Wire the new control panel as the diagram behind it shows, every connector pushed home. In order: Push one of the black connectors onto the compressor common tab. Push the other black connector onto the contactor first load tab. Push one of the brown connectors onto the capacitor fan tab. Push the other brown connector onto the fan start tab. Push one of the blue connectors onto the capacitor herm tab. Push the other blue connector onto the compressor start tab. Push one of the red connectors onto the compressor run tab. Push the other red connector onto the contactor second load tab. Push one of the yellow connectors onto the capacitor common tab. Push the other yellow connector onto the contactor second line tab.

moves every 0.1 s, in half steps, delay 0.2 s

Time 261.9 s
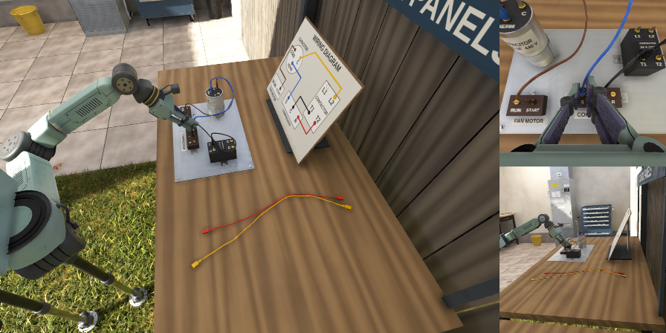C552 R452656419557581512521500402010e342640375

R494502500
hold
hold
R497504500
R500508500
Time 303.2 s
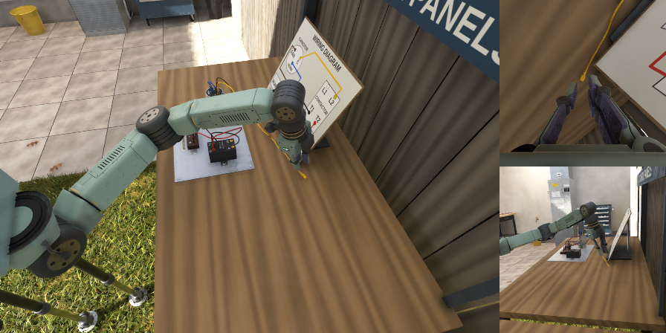C552 R540649369525596511555476580019e443624378

R510518507502526513500
R516532510502540518500
R520540511503550523500
R520546511502550521500
R517546508499542518500
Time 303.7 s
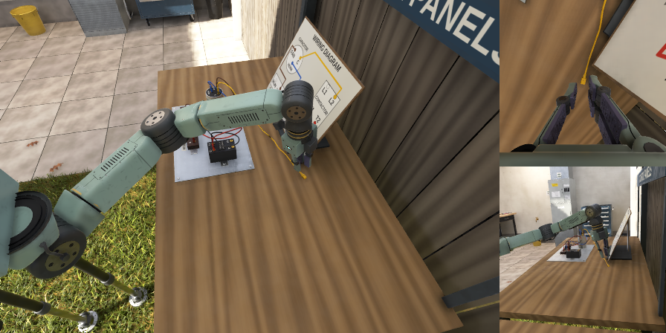C552 R543655371515599507578484561019e449624373

R509540506500528511500
R506532503500516506500
R501524501500508503500
R500518500
R500510500
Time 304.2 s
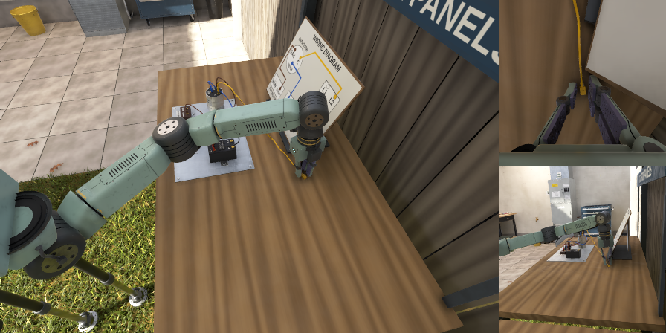C552 R546665373506600503591494541019e455627369

hold
hold
R501504501
R501506501
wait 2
R500504500501500499480
R500502500
R501500501
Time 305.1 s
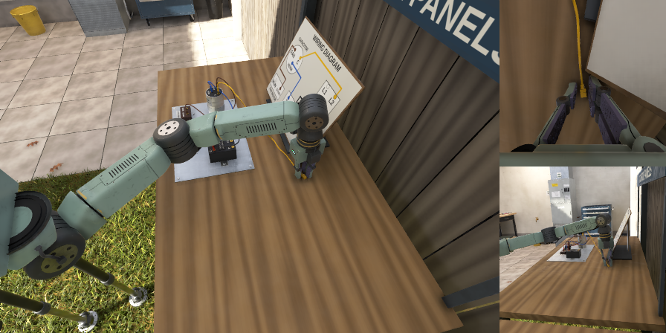C552 R546666372506600503591493541019e455627369

hold
hold
hold
hold
hold
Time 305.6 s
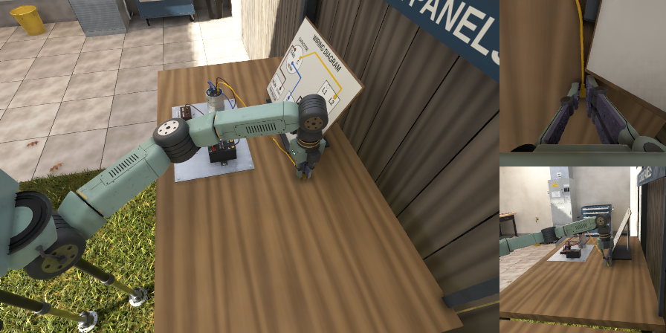C552 R546666373506600504591493541010e455627369

R477494495
R452484489501502499500
R431474488507518490500e414480559
R418466484515534481500e385456566
R419456482522548477500e376458558
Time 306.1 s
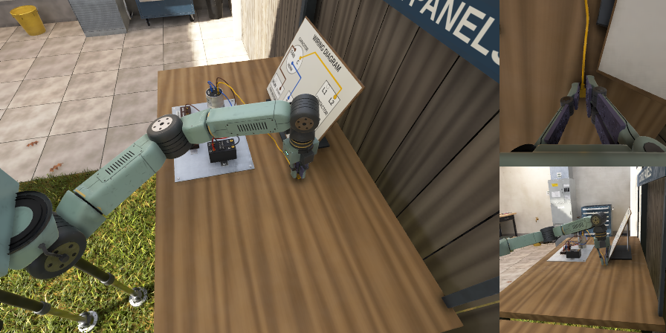C552 R537663371510599507593488535010e444626377

R432444484529556476500e392474542
R449440501534562477500
R465444524535562478500
R475454546538562481500
R477468561541562484500
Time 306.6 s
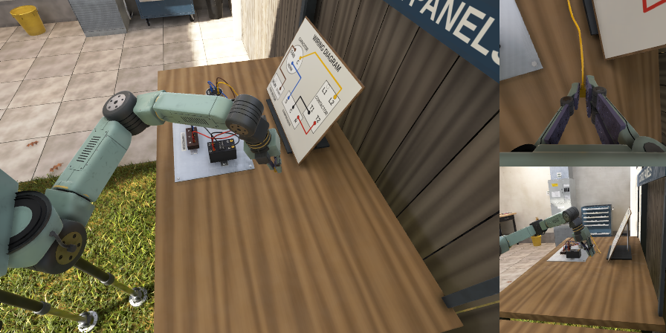C552 R522650369537591520593466485010e420619387

R474478567541560487500
R468480572542562488500
R454478564542560491500
R434476553542560494500
R417480536541556495500
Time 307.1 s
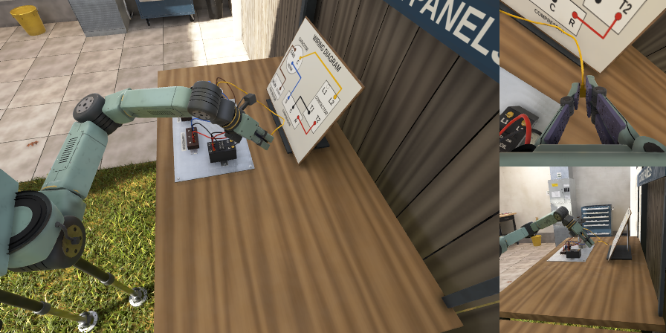C552 R512641387563574523557476422010e390626392

R407492518537550497500
R425512505524536498500
R455530500511520500500
R482536499504510501500
R494530500
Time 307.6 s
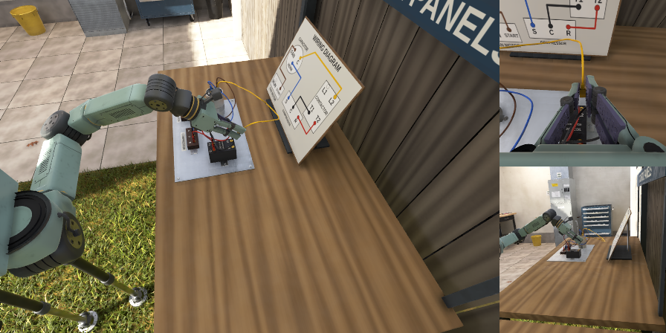C552 R493640392573566516523498403010e367636388

R500518500
hold
hold
hold
R496510496
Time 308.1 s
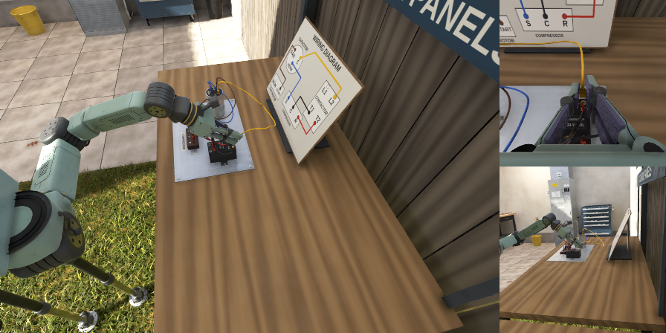C552 R492646392573567515521500402010e364641387

R491518494
R494518497
R499514499
R500510500
R500508500500500503500
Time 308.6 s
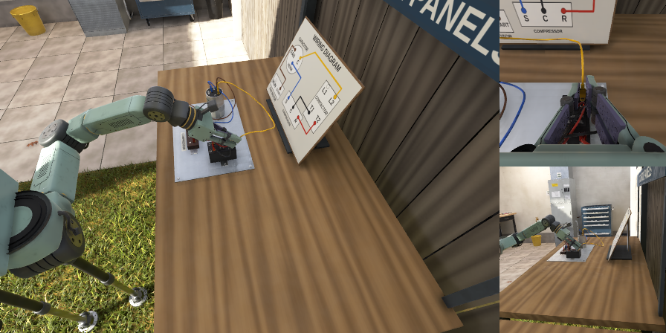C552 R490649392573567515521500402010e362643386

R499504499499500510500
R496502499496500518500
R493500499495500526500
R490498499495500526500
R489498497495500526500
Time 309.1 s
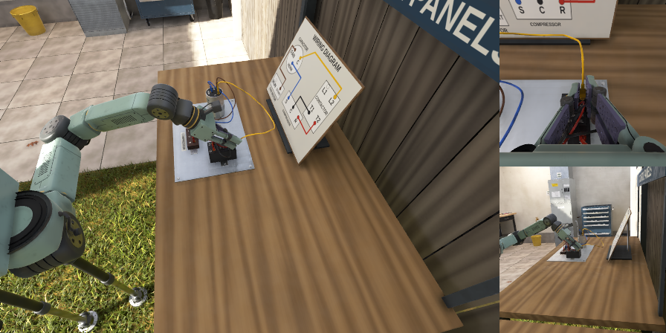C552 R491650392565575513520500402010e367637387

R487498496493500527500
R486498497495498528500
R491500497495498526500
R494500497497500517500
R496500499
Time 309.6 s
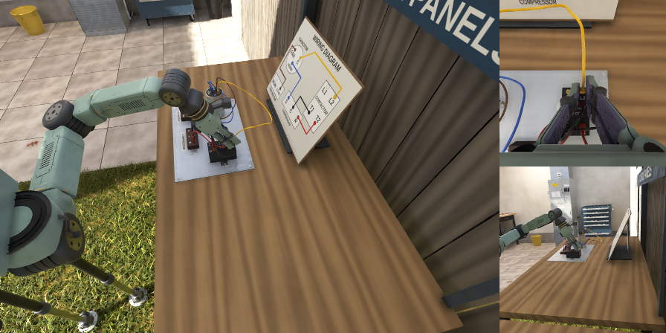C552 R489649392547587510521500402010e375626389

hold
hold
R501504501496500516500
R506508503495500526500
R504514501496500518500
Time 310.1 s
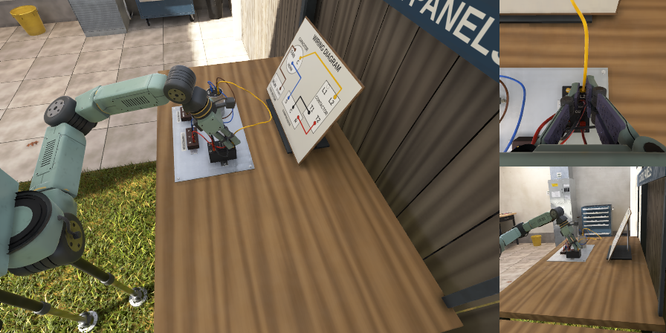C552 R490649392542590508520500402010e379623390

R503520500
R500526500
R500530500
R501528501499500504500
R503522500
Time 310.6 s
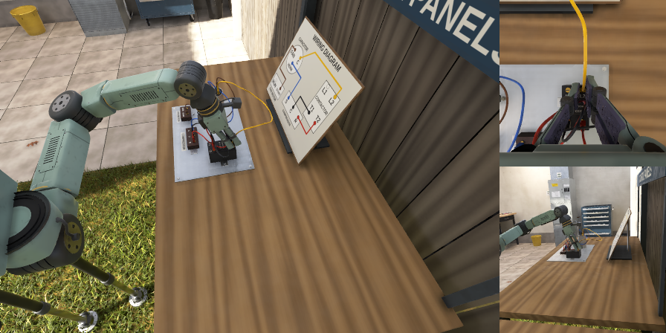C552 R490651392536593507521500402010e382620390

hold
hold
R501510501499500501500
R501500501
R501498501500500500500
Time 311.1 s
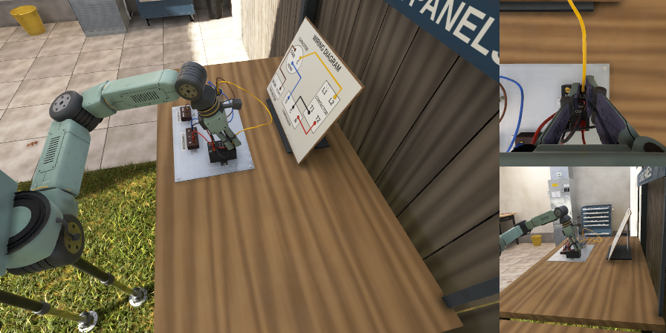C552 R490651392535593507521500402010e383621390

hold
hold
hold
R501498501500500500518
hold
hold
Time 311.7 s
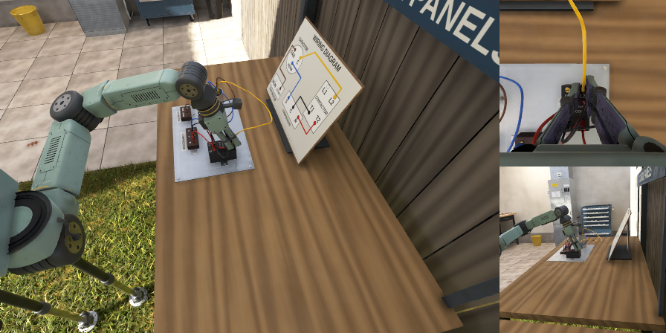C552 R490651392534594507520499402010e383620390

hold
hold
hold
R497496500
R493478499
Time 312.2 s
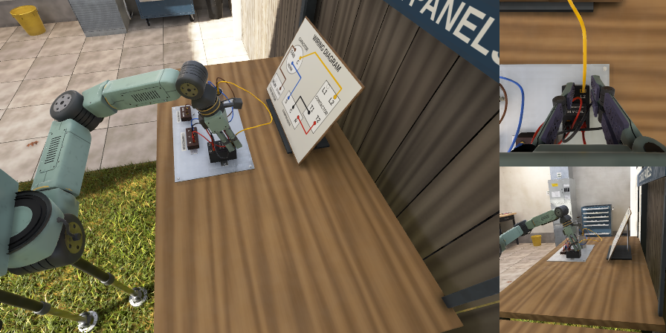C552 R490651392535594507520500402028e383620390

R486454497500500497500
R472424495503500489500
R456406491505500477500
R438400487508500466500
R425406485508500457500e396540474
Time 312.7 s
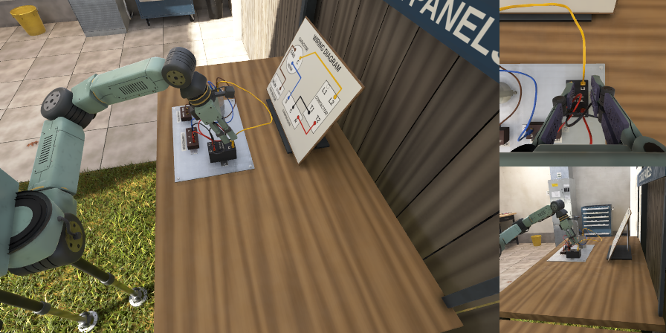C552 R484635391543590509521500402028e375616388

R422424485507500462500e406552473
R429440487505500469500
R449460489503500480500
R466476492501500490500
R484490496
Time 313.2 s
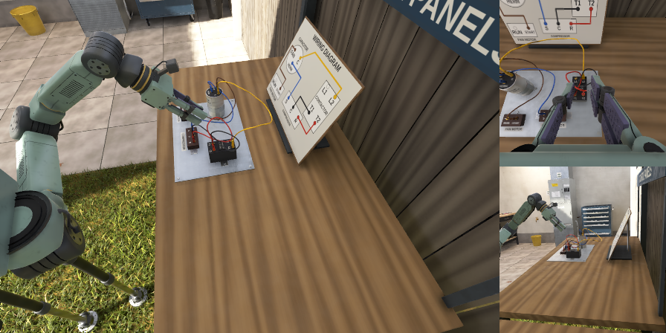C552 R465616387568572515521500402028e352627381

hold
hold
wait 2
R500500500500500500540
R500500500500500500540
R500500500500500500540
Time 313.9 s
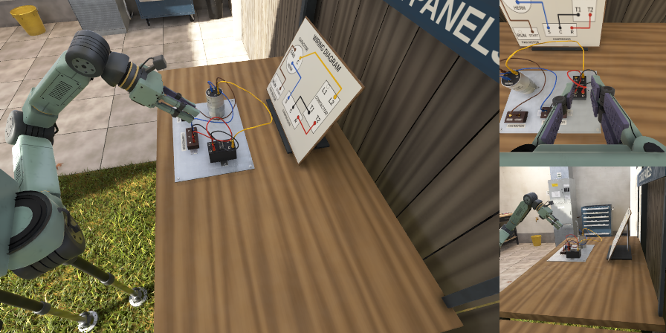C552 R463614386569571515521500402028e350627380

R500500500500500500538
hold
hold
hold
hold
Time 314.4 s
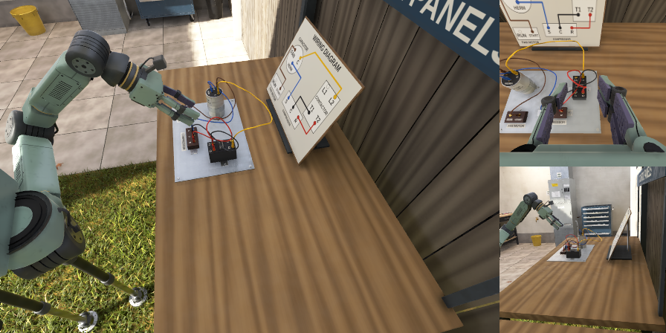C552 R463614386569571515521500402061e350627380

hold
hold
hold
hold
hold
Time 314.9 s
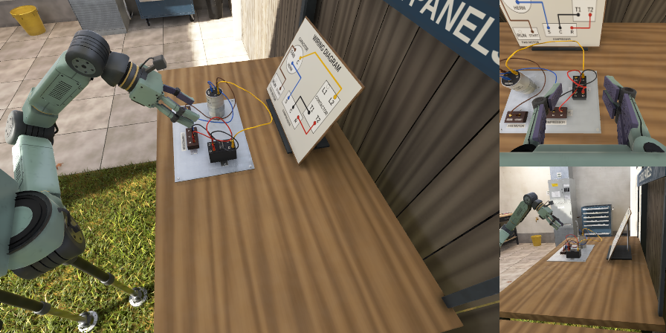C552 R463614386569571515521500402070e350627380

hold
hold
hold
hold
hold
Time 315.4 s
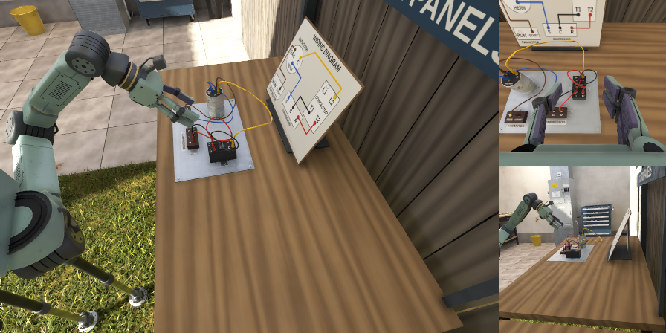C552 R463614386569571515521500402070e350627380

done
